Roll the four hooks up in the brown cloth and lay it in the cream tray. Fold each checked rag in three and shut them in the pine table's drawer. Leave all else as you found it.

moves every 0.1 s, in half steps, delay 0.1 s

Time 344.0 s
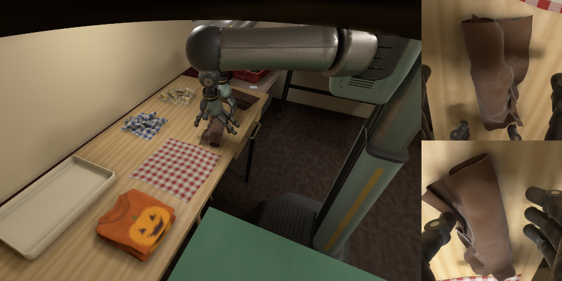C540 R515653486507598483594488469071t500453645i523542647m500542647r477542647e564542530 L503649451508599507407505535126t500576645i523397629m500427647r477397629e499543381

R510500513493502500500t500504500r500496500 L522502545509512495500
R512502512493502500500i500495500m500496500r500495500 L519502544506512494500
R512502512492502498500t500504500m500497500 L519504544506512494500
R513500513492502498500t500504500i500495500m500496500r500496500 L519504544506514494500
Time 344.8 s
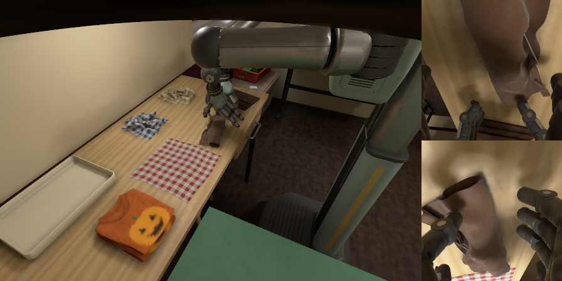C540 R519654491509596472593482469057t500460645i523534647m500535647r477534647e569544537 L510651469519597514415509552126t500576645i523397629m500427647r477397629e500547392

R507500508492502498500t500505500m500496500 L506504515506512494500
R508500505493502500500t500505500m500497500r500497500 L505506509506512494500
R505500501t500503500 L504508502
Rt500507498i500496499m500496499r500496499 L502510499502502499500
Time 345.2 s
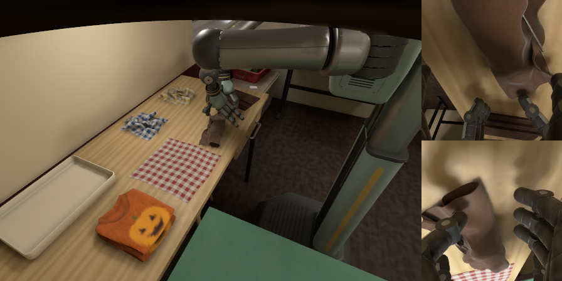C540 R520654492510594467593479469048t500465645i523531647m500531647r477531647e572545540 L511653472524596516420510560126t500576645i523397629m500427647r477397629e501549394

R502498499t500501500i500499500m500499500r500499500 L502510499
Rt500501500 L502508499
Rm500501500 L502504499
Rm500501500r500501500
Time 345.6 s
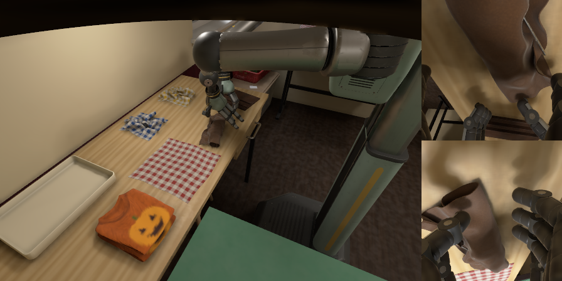C540 R520654492510594467593479469045t500467645i523530647m500530647r477530647e572545540 L512655472524596516421510560126t500576645i523397629m500427647r477397629e501550395

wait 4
R502498496 L501498497
hold
hold
hold
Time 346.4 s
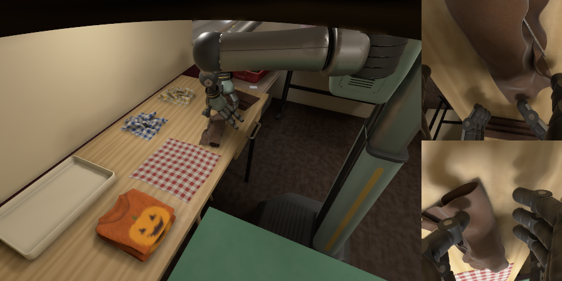C540 R520654492510594467593479469045t500467645i523530647m500530647r477531647e572545540 L511655472524596517421510560126t500576645i523397629m500427647r477397629e501550394

R501502497 L502502496
R502506496 L504506495
R502508496 L504508495
R503510498 L504510495
R503510498 L504512495
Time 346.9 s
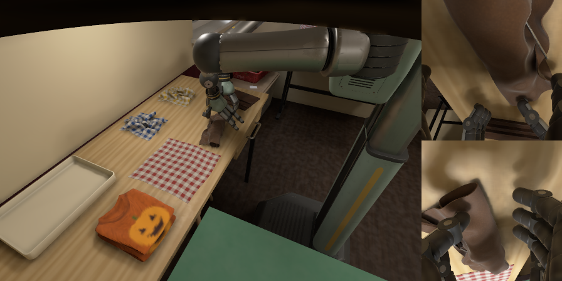C540 R520656491510594467593479469045t500467645i523530647m500530647r477531647e571547539 L512656471524596517421510560126t500576645i523397629m500427647r477397629e501552394

R501510497 L504512495
R501508497 L504510495
R503506498 L503508494
R503506498 L502506496
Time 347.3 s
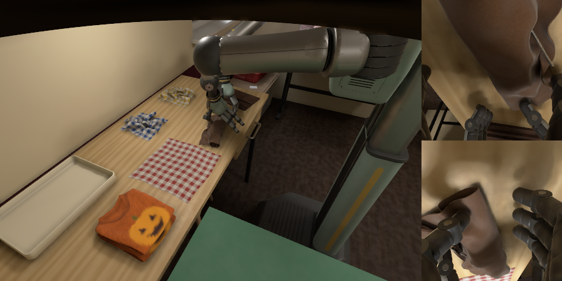C540 R520658491510594467593479469045t500467645i523530647m500530647r477531647e571548539 L512659471524596517421510560126t500576645i523397629m500427647r477397629e501553394

hold
R502502499 L502500499
R502502499t500501500
R503502498499500498500
hold
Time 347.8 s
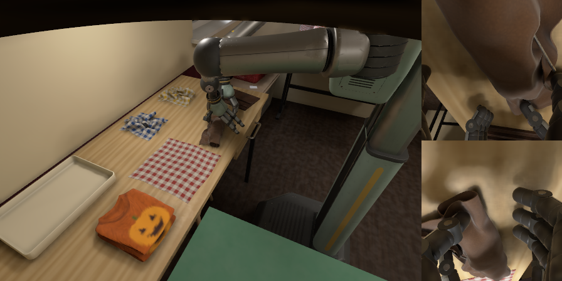C540 R520659491510594467593480469045t500468645i523530647m500530647r477531647e571548539 L512660470524596517421510560126t500576645i523397629m500427647r477397629e501554394

hold
L502498496
L503498494
L504500491
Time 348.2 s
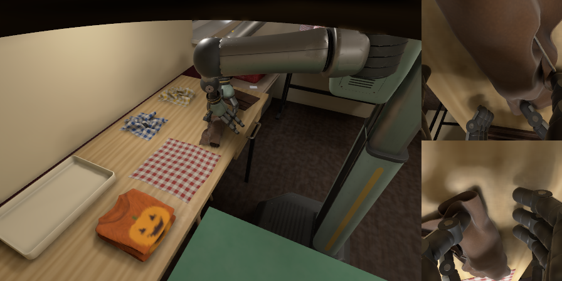C540 R520659491510594466593479469045t500468645i523530647m500530647r477531647e571549539 L513660470524596517421510560126t500576645i523397629m500427647r477397629e501554393

L504500491
L504498491
L503498489
L503498489
